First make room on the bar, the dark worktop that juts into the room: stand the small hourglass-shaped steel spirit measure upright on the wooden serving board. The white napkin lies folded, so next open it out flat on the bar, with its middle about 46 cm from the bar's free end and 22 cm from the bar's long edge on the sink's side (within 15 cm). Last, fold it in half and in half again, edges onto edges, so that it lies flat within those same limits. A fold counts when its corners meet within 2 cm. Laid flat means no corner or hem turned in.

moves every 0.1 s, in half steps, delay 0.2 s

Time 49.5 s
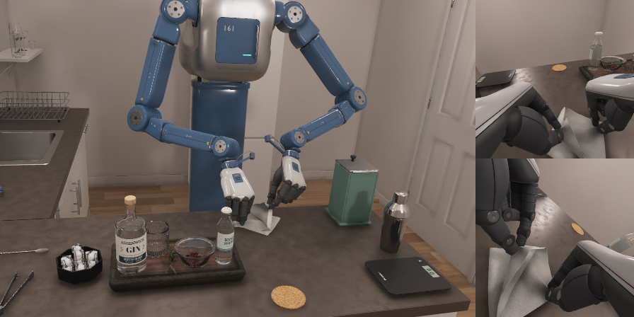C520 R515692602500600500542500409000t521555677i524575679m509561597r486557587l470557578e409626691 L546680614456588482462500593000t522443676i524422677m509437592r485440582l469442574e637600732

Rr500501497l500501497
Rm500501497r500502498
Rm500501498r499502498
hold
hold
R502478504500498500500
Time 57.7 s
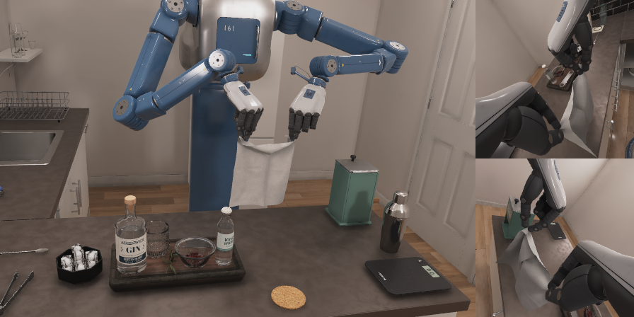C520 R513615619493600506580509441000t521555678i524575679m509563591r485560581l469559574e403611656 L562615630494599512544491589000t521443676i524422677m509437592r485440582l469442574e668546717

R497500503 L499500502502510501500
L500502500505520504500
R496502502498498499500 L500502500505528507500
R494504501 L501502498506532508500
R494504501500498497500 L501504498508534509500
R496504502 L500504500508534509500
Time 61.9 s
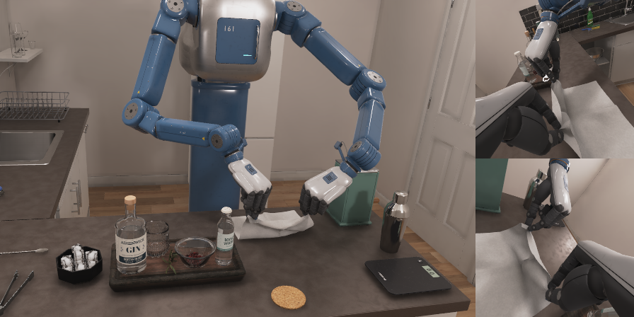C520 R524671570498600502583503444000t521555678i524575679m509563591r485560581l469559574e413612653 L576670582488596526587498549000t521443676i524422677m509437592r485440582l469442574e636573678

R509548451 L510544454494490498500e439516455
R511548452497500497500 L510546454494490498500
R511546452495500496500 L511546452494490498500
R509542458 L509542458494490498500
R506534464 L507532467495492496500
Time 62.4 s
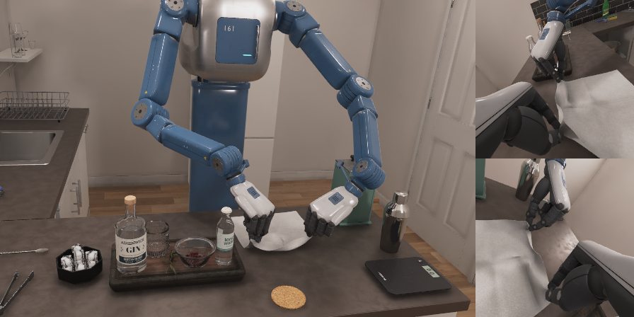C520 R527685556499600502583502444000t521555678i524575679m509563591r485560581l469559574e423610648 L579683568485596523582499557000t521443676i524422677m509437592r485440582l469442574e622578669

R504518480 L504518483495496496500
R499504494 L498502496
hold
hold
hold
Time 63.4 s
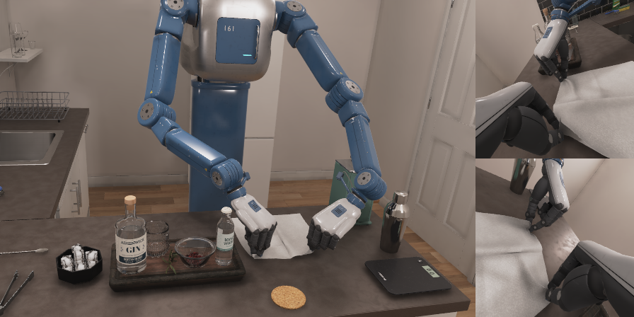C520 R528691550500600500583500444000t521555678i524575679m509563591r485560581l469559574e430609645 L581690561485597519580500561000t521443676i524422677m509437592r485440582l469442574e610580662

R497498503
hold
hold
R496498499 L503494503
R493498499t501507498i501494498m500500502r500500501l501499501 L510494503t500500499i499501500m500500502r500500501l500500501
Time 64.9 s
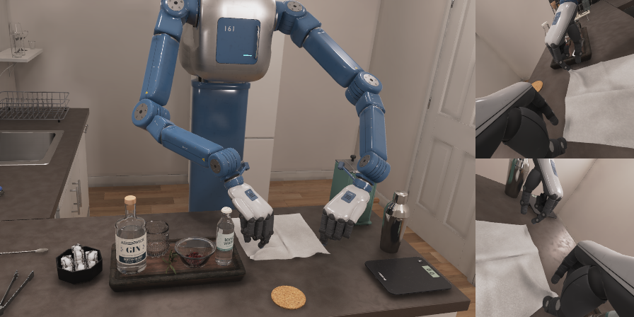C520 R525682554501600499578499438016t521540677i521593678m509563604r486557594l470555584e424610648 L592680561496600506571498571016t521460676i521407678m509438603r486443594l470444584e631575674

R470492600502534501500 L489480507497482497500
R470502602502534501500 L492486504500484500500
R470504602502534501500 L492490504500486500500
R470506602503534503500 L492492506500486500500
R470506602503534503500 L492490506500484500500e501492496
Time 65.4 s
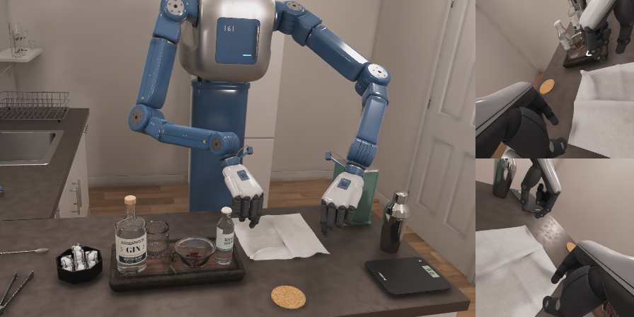C520 R519677577501600499557498418016t521540677i521593678m509562606r486557594l469555584e415621670 L590673562500600500557500582016t521460676i521407678m509438605r486443594l470444584e641568680

R471504601502532504500 L492488504500484500500e501492496
R474504585502526504500 L492490504498488499500e498496496
R479504566502522504500 L492492504498492499500
R488502540 L494494501500494500500
R496502517502504501500
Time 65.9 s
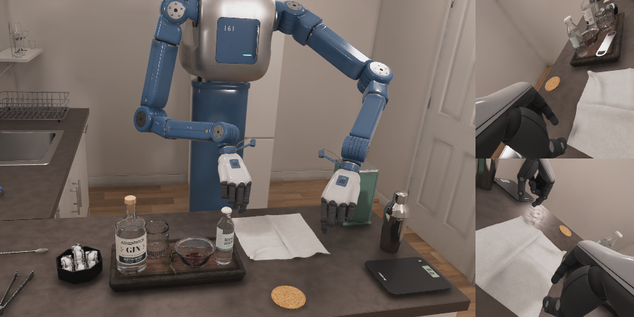C520 R511678603501600499530499405016t521540677i521593678m509562606r486557594l469555584e414629702 L589671563500600500545500589016t521460676i521407678m509438605r486443594l470444584e643566682

hold
L496498502
hold
R497498503
hold
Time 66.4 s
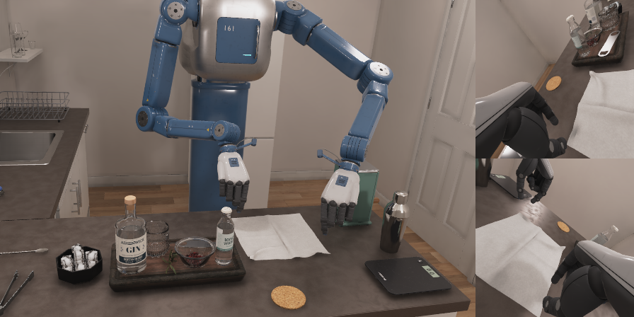C520 R511679605500600500528500404016t521540677i521593678m509562606r486557594l469555584e414629704 L588671562500600500544500590016t521460676i521407678m509438605r486443594l470444584e643566681

R496498505 L496496505
hold
Ri500500501m499500500
hold
R497498503
R497500503 L489498501500498500500
Ri501499499 L466500498500492500500
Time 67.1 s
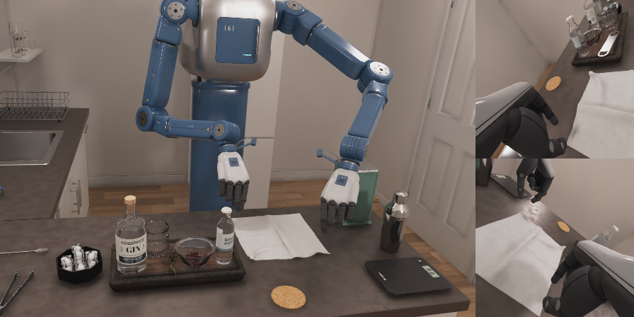C520 R511679605500600500528500404016t521540677i522594678m509562606r486557594l469555584e414629704 L588671563500600500544500590016t521460676i521407678m509438605r486443594l470444584e643566682

R496502502500502500500 L440504494500486500500
R496504502m499500500 L417506491498480499500
R496506502500502500500 L404508488498476499500
R497506503500504500500 L398508486498474499500
R497506503 L396510487500472497500e429552470
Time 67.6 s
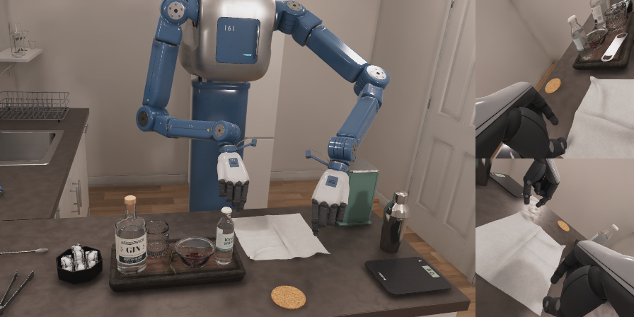C520 R511679606500600500528500404016t521540677i523592678m508562606r486557594l469555584e415629704 L578672561499600500535500594016t521460676i521407678m509438605r486443594l470444584e639571679

R497506503500502500500 L396512487500470497500e421550466
R497508503500502500500 L398514486498470499500e413550467
R497510503500502500500m499500500 L404518488498468499500e406550469
R497510503500502500500 L408520486497466497500e401548473
R500510503500502500500i500501500m499500500 L412524487498466496500e396542472
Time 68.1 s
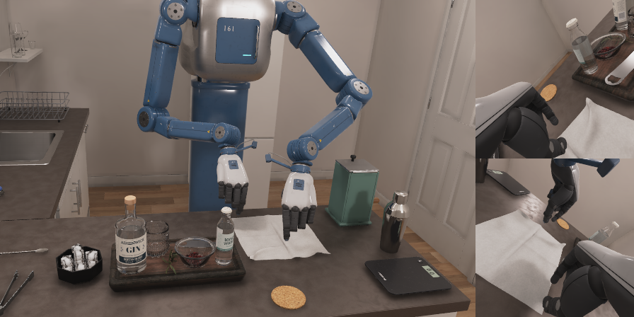C520 R510682606500600500525500403016t521540677i523592678m508562606r486557594l469555584e416630706 L552676557499600501510499600016t521460676i521407678m509438605r486443594l470444584e620584673

R500512503m499500500 L419526488500468497500e397534474
R500520503500502500500i501501500m498500500 L434534492498474499500e406528479
R499528502 L453542495498482499500
R500532503i501501501 L473546498
R500528503 L489538501
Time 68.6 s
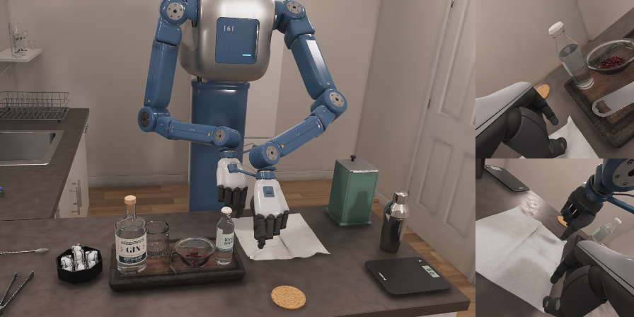C520 R510686606500600501523501403016t521540677i524592678m506562606r486557594l469555584e417630707 L530683553499600501481499598016t521460676i521407678m509438605r486443594l470444584e596594667

R502514501m499500500 L497520503
Rm498500500
R500498503i501500500
hold
R500498503m498500500
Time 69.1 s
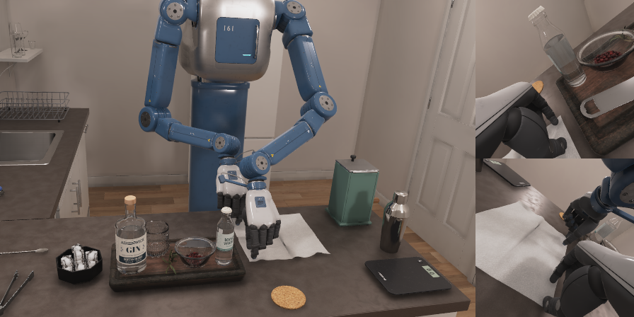C520 R510692606500600501523501403016t521540677i526593679m505562606r486557594l469555584e417630707 L526691552500600501477499597016t521460676i521407678m509438605r486443594l470444584e588597666

Ri500500499
R503496500i501500500m498500500 L503500500
Ri501501500
Rm498499500
R502498501i500501500m498500500
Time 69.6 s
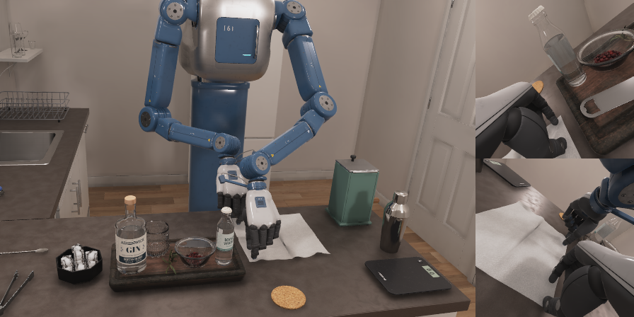C520 R510692606500600500523500403015t521540677i528591678m503562606r486557594l469555584e417630707 L527692552500600500477500597016t521460676i521407678m509438605r486443594l470444584e588597666

Ri500501500m498500500
R500498503
R500500503
R500502503 L500500503
R500502503 L502504501
R500502503
L500500503
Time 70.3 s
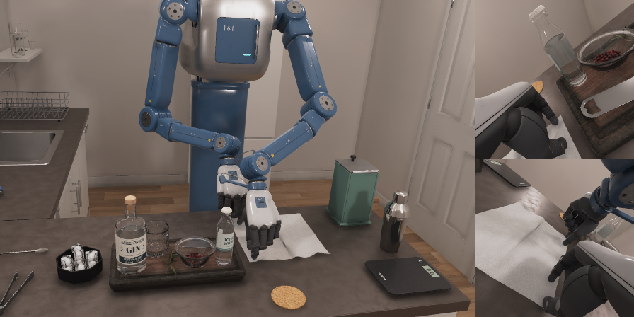C520 R511692606500600500523501403016t521540677i530592678m501562606r486557594l469555584e418630707 L527692552500600500477500597016t521460676i521407678m509438605r486443594l470444584e588597666

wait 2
L500500503
Li500501500
R499502502 L500502503
hold
R500502503t500501500i498505500m501500500
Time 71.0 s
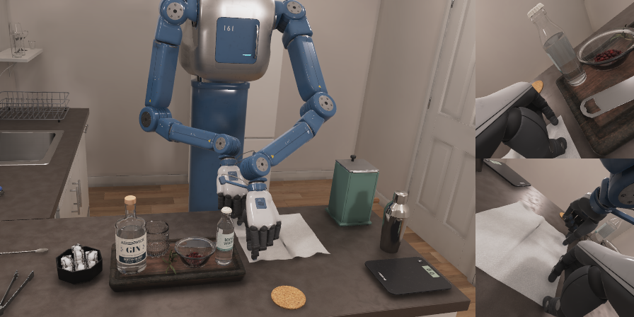C520 R511692606500600500523500403016t521540677i530592678m501562606r486557594l469555584e418630707 L527692552500600500477500597016t521460676i521407678m509438605r486443594l470444584e587597666

R502504501t500505499i497501499m502500498r500500498l501500499
Rt500507499i496498499m503499495r500500496l501501496
Rm503499495r500500496
R499502502i497497499m503499495r500500496l501501496
Rm502500495r500500496l501501497
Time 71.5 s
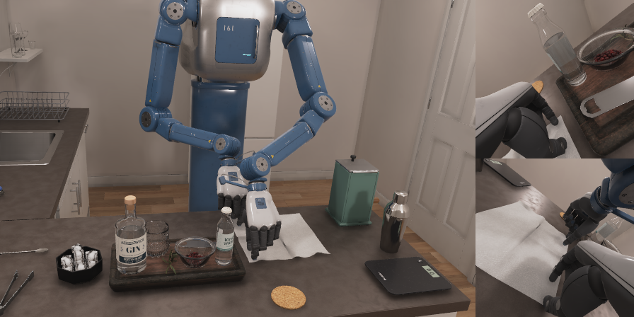C520 R511693606500600501523501403013t521543676i528593677m504562604r486557592l470556583e418630707 L527692552500600500477500597016t521460676i521407678m509438605r486443594l470444584e587597666

Rt501503499i498498499m502500496r500501496l501501497 Lt500498500i500502500
R500502500m501500496r500501496l500501497 L498502506t500495500i500505500
R500502497m501500496r500501496l500501497 L498502509
R501502496m501500496r500501496l500501497 L500502510t500496500i501506500
R501502496i499499500m501501496r500501496l500501497 L500502510t500496500i501506500
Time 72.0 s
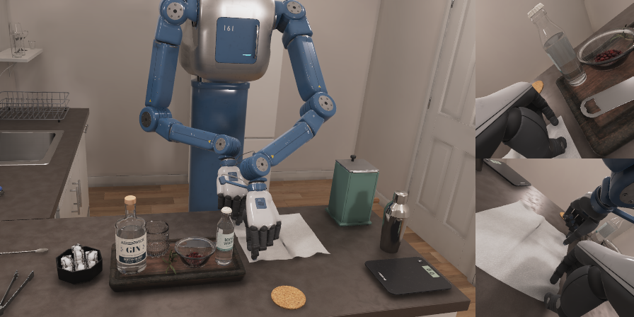C520 R511693605500600501523501403006t522548675i524589676m508561596r486557586l470558577e418630707 L527692552500600500477500597013t521458676i521409678m509438605r486443594l470444584e587597666

R501502496l500501497 L500502510i501506500
R501502496t500501500i499500501m501502498r499502498 L500504510t500496500i501506500
R501502496i499500501m501502498r499502498 L500504510t500496500i501506500
R501502496t500502500i499500500 L498502512t500496500i501506500
R501502496t500503500i499500500m500501499r500502499 L500502510t499496500i500506500
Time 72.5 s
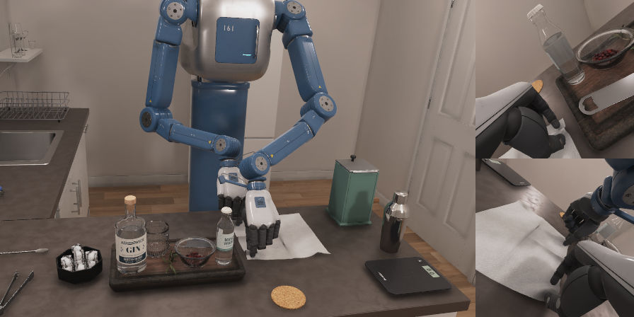C520 R511693604500600501523501403005t522548675i523588676m509562591r486559581l469559573e419630706 L526692553500600500477500597003t522452676i523417679m509438605r486443594l470444584e588598667

R501502496 L499504507t499496500i500506499
R500500497 L501504506t500496500i501507499
Ri500499500 L501502506t500496500i501506499
R500502500t500502500 Lt500495500i501505499
Lt500494499i500502499
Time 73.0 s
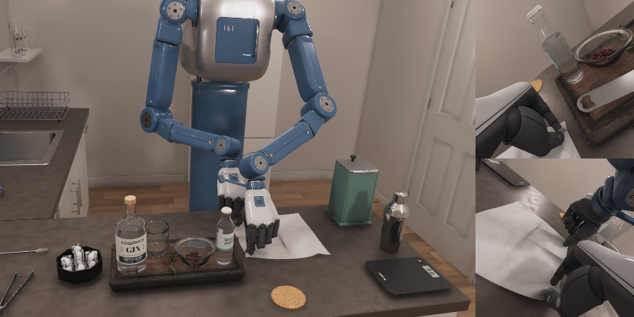C520 R511693603500600501523501403003t522551675i522586676m509564589r486561580l469559572e419630705 L526692555500600500477500597000t521446677i523425679m509438605r486443594l470444584e589598668

Ri500499500 Lt501495498i501507498
Lt501492497i502511496m500500496r500500496l501500497
Ri500498500 Lt501491497i502513496
Rt500502499 Lm500500495r500500496l501499496
Lm500500495r500500496l501499496
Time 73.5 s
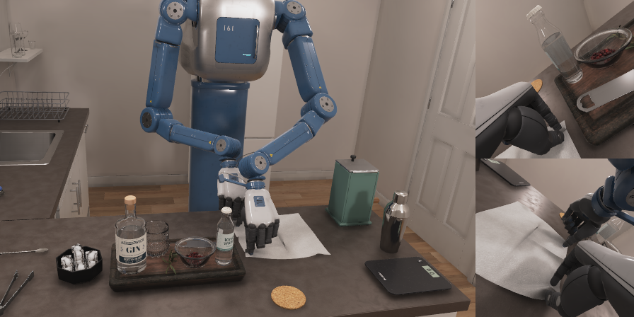C520 R511693602500600501523501403002t522552675i522586676m509564589r486561580l469559572e419630705 L526692555500600500477500597000t521446677i523425679m509438604r486443593l470444584e589598668

Rt500502500 Lr500500496
Ri500499500 Lm500500496r500499496l500499497
Lm500500496r500499496l500499497
Rt500501500 Lm500500496r500499496l500499497
Ri500498500 Lm500500496r500499496l500499497
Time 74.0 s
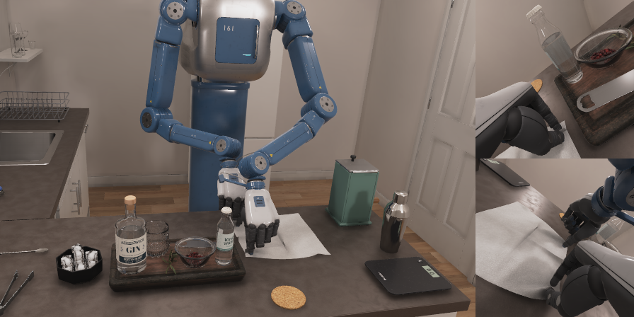C520 R512693602500600500523500403000t522554675i523584676m509564589r486561580l469559572e419630705 L526692555500600500477500597000t521446677i523426679m509438597r486443586l470443578e589598668

Lm500500496r500499497l500499497
Lm500499497r500499497
Rt499501500i500498500 Lm500499497r499498498
R499502504500500500500
Rt500501500i500498500 Lm500499499r499498499
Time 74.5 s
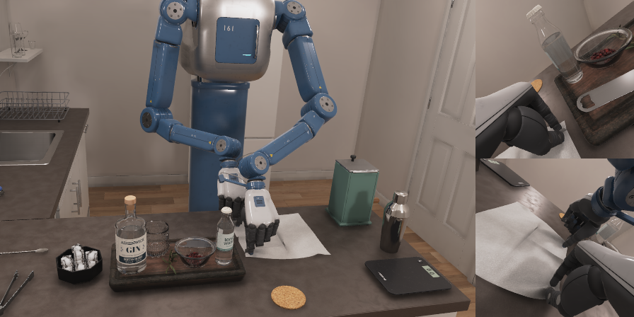C520 R512693602500600500523500403000t522555675i523584676m509564589r486561580l469559572e419630705 L526692555500600500477500597000t521446677i523426679m509437590r486441580l469441573e589598668

Rt500501500i500497500
Rt500501500
R500502503t500502500
Ri500497499 L503504503
Rt500502500
Ri500497499
hold
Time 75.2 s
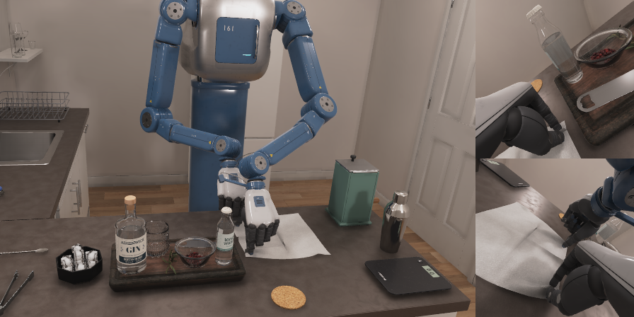C520 R512693602500600500523500403000t522558675i523582677m509564589r486561580l469559572e419630705 L526692555500600500477500597000t521446677i523426679m509436589r485439580l469441572e589598668

Ri500498500
Rt500501500
R503492503i500498500e497500485 L505494504
R509468505e484496463 L509472505
R515442504t500502499i500497499e489494460 L513444503498500499500
R519422505e507496469 L516422503
R522414508e519498477 L518416507
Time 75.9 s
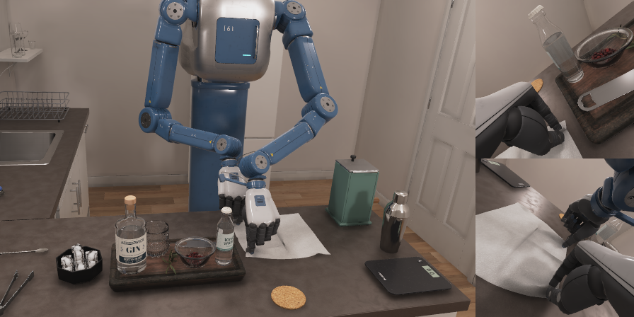C520 R512691603500600500523500403000t522558675i523580677m509564589r486561580l469559572e417630702 L527691556500600500477500597000t521446677i523426679m509436589r485439580l469441572e591598668

R522410508e523498472 L516414508
R521410507e506492445 L515412507
R513408503e499488435 L509408502
R503406500e508490447 L501406498503498500500
R496404499e515494460 L491404498
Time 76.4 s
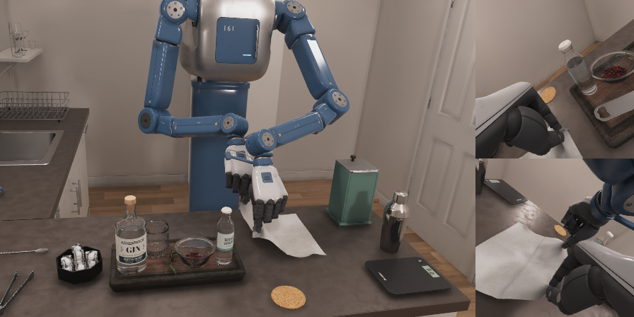C520 R518669604500600499523499403000t522558675i523579676m509564589r486561580l469559572e418629695 L531669557500600499477501597000t521446677i523426679m509436589r485439580l469441572e602593668

R490402500e517494460 L489402501
R487402500e519492458 L487400500
R487406500e520490457 L487402497
R486412499 L486410499501502498500
R486418499 L486418499
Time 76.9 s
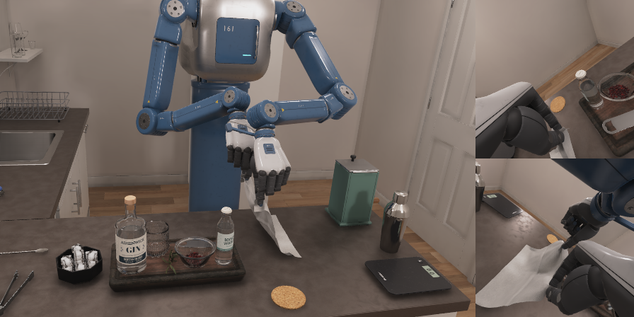C520 R517644603500600499523499403000t522558675i523579676m509564589r486561580l469559572e420627685 L529644556500600499476501597000t521446677i523426679m509436589r485439580l469441572e606585664

R488426498 L488424498
R488432498 L488430498e493470474
R490436500e515484453 L490438500e492470475
R492448501e504482449 L492448501e492478481
R496472502e501486464 L493472502e493488489
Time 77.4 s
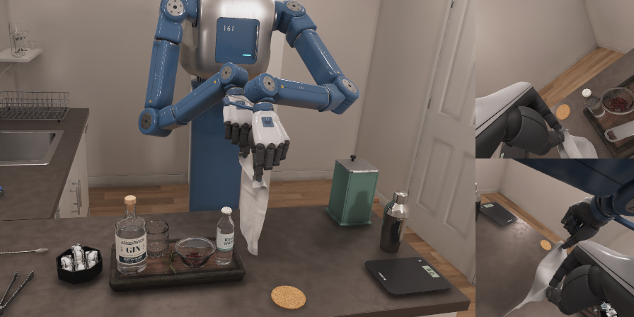C520 R513624603500600500523500403000t522558675i523579676m509564589r486561580l469559572e424625677 L526624555501600499477501597000t521446677i523426679m509436589r485439580l469441572e605578658

hold
hold
hold
hold
hold
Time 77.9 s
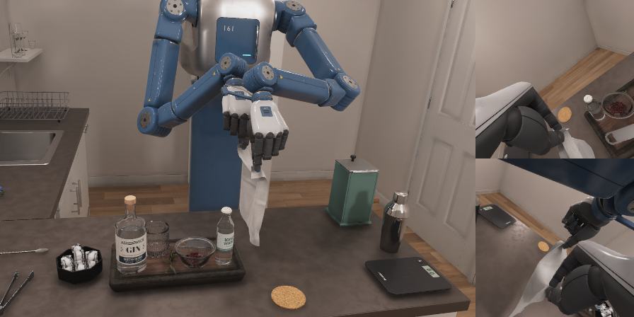C520 R512617602500600500523500403000t522558675i523579676m509564589r486561580l469559572e424623671 L525617555501600500477501597000t521446677i523426679m509436589r485439580l469441572e605575655

L500498503
hold
hold
hold
hold
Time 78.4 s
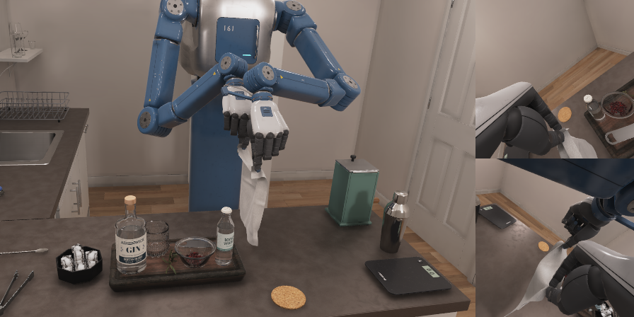C520 R512617602500600500523500403000t522558675i523579676m509564589r486561580l469559572e424623671 L525617555501600500477500597000t521446677i523426679m509436589r485439580l469441572e605575655

hold
hold
hold
hold
hold
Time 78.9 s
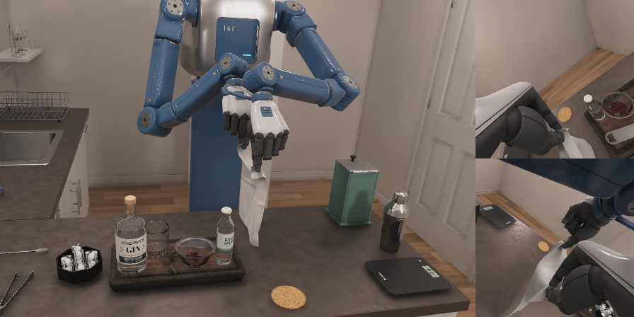C520 R512617602500600500523500403000t522558675i523579676m509564589r486561580l469559572e424623671 L525617555501600500477500597000t521446677i523426679m509436589r485439580l469441572e605575655

hold
hold
hold
hold
hold
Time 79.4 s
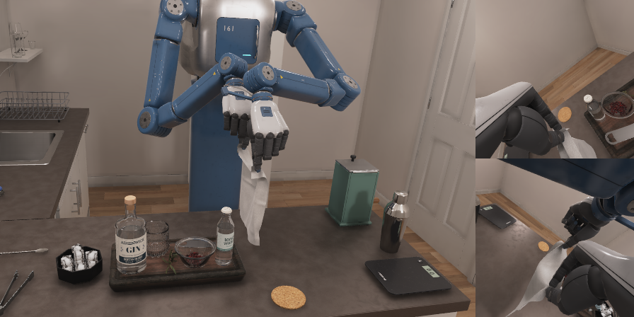C520 R512617602500600500523500403000t522558675i523579676m509564589r486561580l469559572e424623671 L525617555501600500477500597000t521446677i523426679m509436589r485439580l469441572e605575655

hold
hold
hold
hold
hold
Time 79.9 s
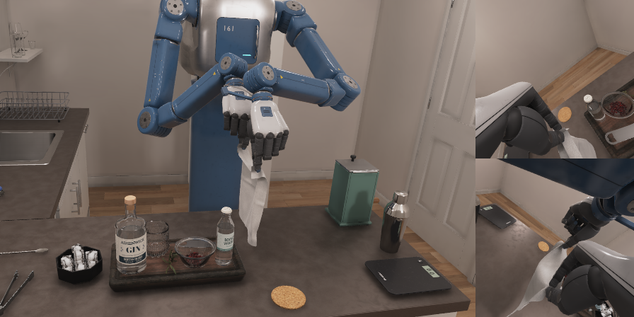C520 R512617602500600500523500403000t522558675i523579676m509564589r486561580l469559572e424623671 L525617555501600500477500597000t521446677i523426679m509436589r485439580l469441572e605575655

hold
hold
hold
hold
hold
